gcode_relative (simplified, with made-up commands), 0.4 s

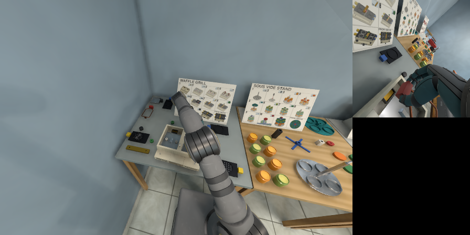R 503 162 147, -6 0 -100, 4 -100 0, 31, tips 13 16 105, 20 59 105, 5 59 106. Base. Camera 19 177 694, 69 15 -71, 21 -98 0

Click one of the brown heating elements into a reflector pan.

G91 G1 X-2.3 Y-2.2 Z-26.6 A-0.1 B0.2 C-3.3 S16.1
